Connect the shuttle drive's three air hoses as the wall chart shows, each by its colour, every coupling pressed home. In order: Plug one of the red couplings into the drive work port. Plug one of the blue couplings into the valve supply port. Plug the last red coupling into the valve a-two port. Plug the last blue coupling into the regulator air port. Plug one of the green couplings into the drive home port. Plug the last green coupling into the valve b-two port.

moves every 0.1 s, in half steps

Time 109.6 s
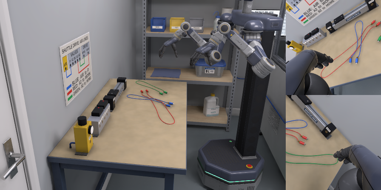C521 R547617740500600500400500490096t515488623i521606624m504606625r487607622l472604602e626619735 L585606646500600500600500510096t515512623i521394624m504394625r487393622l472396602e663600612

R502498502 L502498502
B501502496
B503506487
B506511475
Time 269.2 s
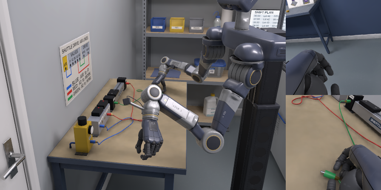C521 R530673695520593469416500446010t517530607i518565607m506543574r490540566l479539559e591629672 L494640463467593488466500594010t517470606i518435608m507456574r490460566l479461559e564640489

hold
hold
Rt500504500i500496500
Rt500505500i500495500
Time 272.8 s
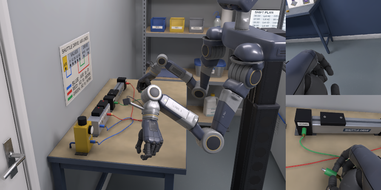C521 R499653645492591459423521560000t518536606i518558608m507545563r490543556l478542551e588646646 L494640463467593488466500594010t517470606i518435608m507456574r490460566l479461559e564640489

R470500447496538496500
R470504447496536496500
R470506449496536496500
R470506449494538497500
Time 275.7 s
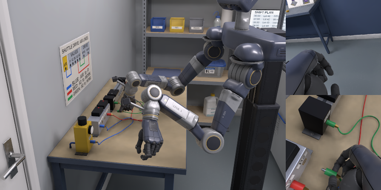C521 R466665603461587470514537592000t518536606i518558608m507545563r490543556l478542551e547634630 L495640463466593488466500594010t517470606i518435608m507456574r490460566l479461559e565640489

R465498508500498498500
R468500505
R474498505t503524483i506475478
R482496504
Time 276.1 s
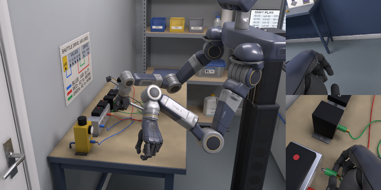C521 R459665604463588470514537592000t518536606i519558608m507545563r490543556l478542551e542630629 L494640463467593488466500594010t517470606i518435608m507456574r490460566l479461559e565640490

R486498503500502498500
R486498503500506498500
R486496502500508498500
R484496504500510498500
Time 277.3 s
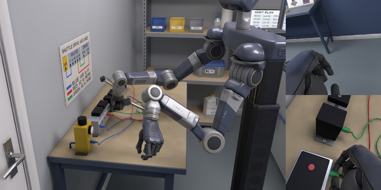C521 R454665605464590474526537589000t513537605i518559608m507545563r490543556l478542551e535623624 L495640463466593488466500594010t517470606i518435608m507456574r490460566l479461559e564639490

R496496504499490506500
R500496502500490504500
R500496502
hold
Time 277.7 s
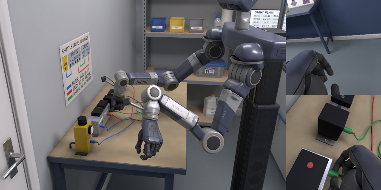C521 R454665605463589472520537590000t515537605i518558608m507545563r490543556l478542551e537625626 L494640463467593488466500594010t517470606i518435608m507456574r490460566l479461559e564640490

R500494502500498502500
hold
R498496502
hold
R502498502500500500500
hold
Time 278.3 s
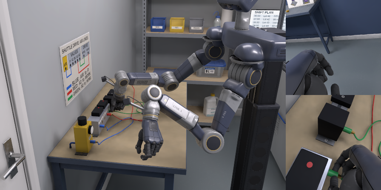C521 R454665605463589472520537591000t515537605i518558608m507545563r490543556l478542551e537625626 L495640463467593488466500594010t517470606i518435608m507456574r490460566l479461559e565640490

hold
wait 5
Rt505524484i505476482
Rt502512493i502487493
R498496502t500499500i500499500
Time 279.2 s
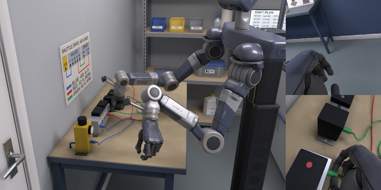C521 R454665605463589472520537591000t515537605i521558608m507545563r490543556l478542551e537625626 L495640463467593488466500594010t517470606i518435608m507456574r490460566l479461559e565640490

Rt500498500i499501500
R496496500t500497500i498502500
Rt500497500i499503499
Rt501495501i499504499m500499503r500498502l500499502
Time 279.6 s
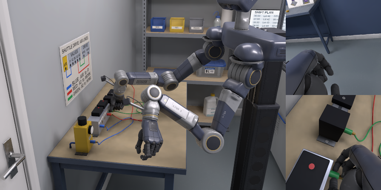C521 R453665605463589472520537591006t515533606i518562608m507545563r490543556l478542551e537625626 L494640463467593488466500594010t517470606i518435608m507456574r490460566l479461559e565640490

Ri499504499m500499507r500499504l500499503
Rt502498500m500498507r500498507l501498506
Rt502499500i500501500m500500506l501499503
Rm500500504r500500504
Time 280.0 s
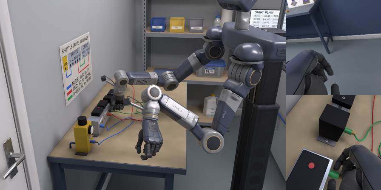C521 R454664605463589472520537591010t517529606i518565607m507543571r490541563l478540556e537625626 L495640463467593488466500594010t517470606i518435608m507456574r490460566l479461559e565640490

Rm500501503r500500502l500500502
Rr500500502
R511486505i500499500
R523466510r500500501l500500501
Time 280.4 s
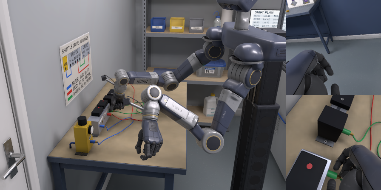C521 R455662605463589472520537591010t517529606i518565607m507544573r490541565l478540558e537625626 L494640463467593488466500594010t517470606i518435608m507456574r490460566l479461559e565640490

R539452506500500502500r500499501
R552444496m500500501l501500501
R549452493
R535468492
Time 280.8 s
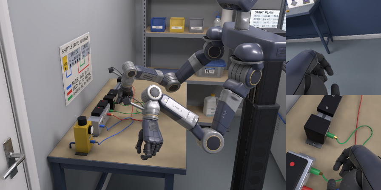C521 R465652605462588472519537591010t517529606i518564607m507544574r490540566l479540559e540628629 L495640463467593488466500594010t517470606i518435608m507456574r490460566l479461559e565640490

R525478493l500499501
R521480494
R519478494e497494506
R517472490498498502500e482468542
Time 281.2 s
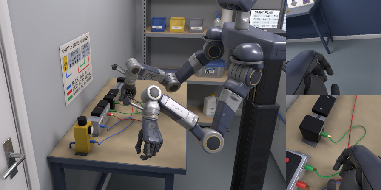C521 R468648603462588472520537591010t517529606i518564607m507544574r490540566l478539560e541628629 L494640463467593488466500594010t517470606i518435608m507456574r490460566l479461559e565640490

R523472493498500500500e470438580
R536466496e467418586
R542460495500500498500e472414571
R538464494e479426549
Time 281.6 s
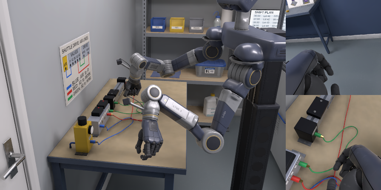C521 R476640601462588472519538591010t517529606i518564607m507544574r490540566l478539560e535613646 L494640463467593488466500594010t517470606i518435608m507456574r490460566l479461559e565640489

R528474495500500498500e487448528
R514486497e493474511
hold
hold
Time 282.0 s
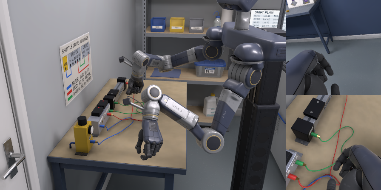C521 R478637601462588472520537591010t517529606i518564607m507544574r490540566l478539560e533606650 L494640463467593488466500594010t517470606i518435608m507456574r490460566l479461559e565640490

hold
R502498502
hold
hold
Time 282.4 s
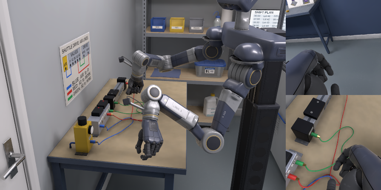C521 R478637601463588472520538591010t517529606i518564607m507544574r490540566l478539560e533606650 L494640463467593488466500594010t517470606i518435608m507456574r490460566l479461559e565640490

hold
hold
hold
hold
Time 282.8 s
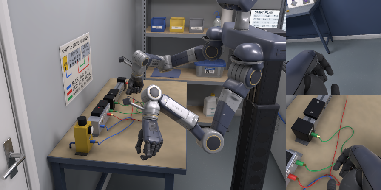C521 R478637601463588472520538591010t517529606i518564607m507544574r490540566l478539560e533606650 L494640463467593488466500594010t517470606i518435608m507456574r490460566l479461559e565640490

done
